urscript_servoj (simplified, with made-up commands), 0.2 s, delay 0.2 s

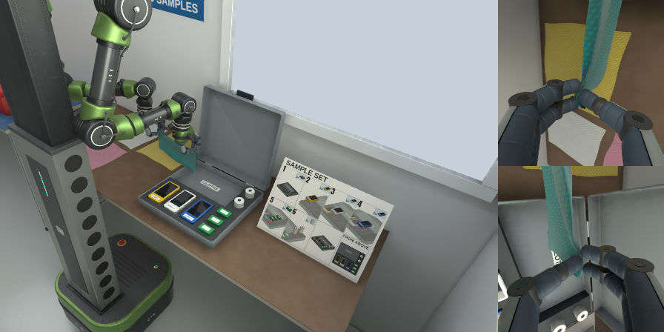R joints 10 -29 123 -2 -104 -10, 325 -253 179, 51 0 -86, 86 0 51, 0, tips 0 -7 142, 12 9 144, -12 9 145. L joints -54 -8 107 8 -105 56, 327 -48 179, 50 0 -86, -86 0 -50, 0, tips 0 5 142, 12 -8 144, -12 -8 144. Torso joints 824. Base. Camera -579 -1056 982, 70 40 -59, 55 -83 9
right: servoj([0.1681, -0.5048, 2.1503, -0.0283, -1.8112, -0.1760])
right: rq_move(255)
right: set_thumb([0.000, -0.007, 0.142])
right: set_index([0.012, 0.009, 0.144])
right: set_middle([-0.012, 0.009, 0.145])
left: servoj([-0.9433, -0.1321, 1.8641, 0.1424, -1.8294, 0.9712])
left: rq_move(255)
left: set_thumb([0.000, 0.005, 0.142])
left: set_index([0.012, -0.008, 0.144])
left: set_middle([-0.012, -0.008, 0.144])
set_torso([0.824])
set_base([0.000, 0.000, 0.0000])

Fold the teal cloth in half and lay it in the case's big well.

right: servoj([0.4343, -0.3748, 2.0617, -0.0681, -1.8326, -0.4504])
right: set_thumb([0.000, 0.008, 0.134])
right: set_index([0.012, -0.002, 0.139])
right: set_middle([-0.012, -0.003, 0.139])
left: servoj([-0.9890, 0.0558, 1.6598, 0.1388, -1.8026, 1.0132])
left: set_thumb([0.000, -0.009, 0.134])
left: set_index([0.012, 0.004, 0.139])
left: set_middle([-0.012, 0.003, 0.139])
